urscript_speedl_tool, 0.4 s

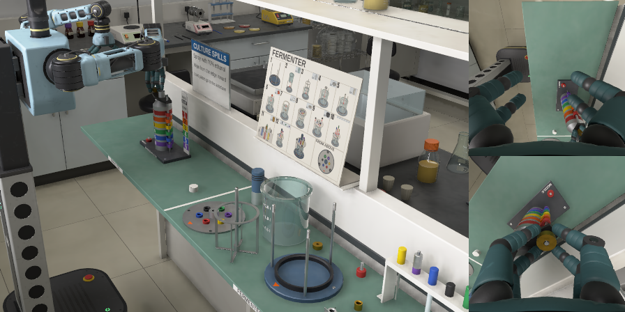R -311 675 2186, 0 100 0, 16 0 99, 14, tips 18 -16 131, 19 15 131, -19 15 131, -19 -15 131. L -531 615 2325, 0 100 0, 87 0 50, 60, tips 19 38 120, 19 -38 120, -19 -38 120, -19 38 120. Base. Camera 925, 0 41 91, 100 0 0

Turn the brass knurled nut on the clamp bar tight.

speedl(in_tool([-0.001, 0.001, 0.002, 0.00, 0.00, 0.06]), a=5) # right
rq_move(244) # right
set_thumb([0.000, 0.012, 0.000]) # right
set_index([0.000, -0.012, 0.000]) # right
set_middle([0.000, -0.012, -0.001]) # right
set_ring([0.000, 0.010, 0.000]) # right
speedl(in_tool([0.000, 0.000, 0.000, 0.00, 0.00, 0.00]), a=5) # left
rq_move(118) # left
set_thumb([0.000, 0.000, 0.000]) # left
set_index([0.000, 0.000, 0.000]) # left
set_middle([0.000, 0.000, 0.000]) # left
set_ring([0.000, 0.000, 0.000]) # left
set_base([0.000, 0.000, 0.000])
